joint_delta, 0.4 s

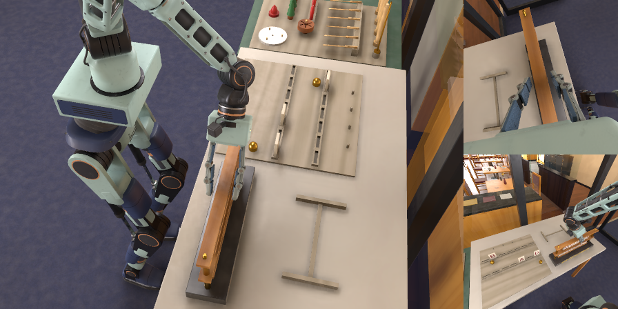R joints 58 28 45 124 -73 53 -53, 397 -276 185, 0 -53 -85, -100 -1 0, 50. Torso joints 414. Base. Camera 565 -934 1145, -14 62 -77, 98 22 0

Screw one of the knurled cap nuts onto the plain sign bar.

R505465530480570521440500 B500500500
